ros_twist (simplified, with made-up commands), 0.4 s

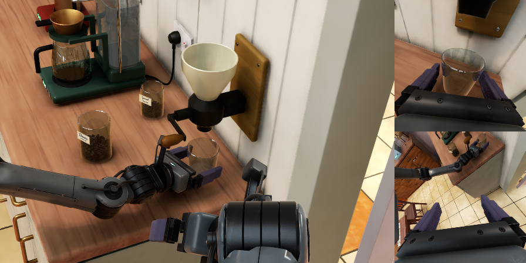R 390 -154 377, -2 71 -70, 87 -33 -36, 94. L 688 310 37, 94 25 -22, 26 -97 0, 94. Camera 94 -636 1013, 41 67 -62, 87 -48 5

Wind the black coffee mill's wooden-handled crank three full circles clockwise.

right_twist: {linear: {x: 0.000, y: 0.000, z: 0.000}, angular: {x: 0.00, y: 0.00, z: 0.00}}
right_gripper: {position: 0.094}
left_twist: {linear: {x: -0.192, y: -0.052, z: 0.033}, angular: {x: -0.02, y: 0.26, z: -0.18}}
left_gripper: {position: 0.094}
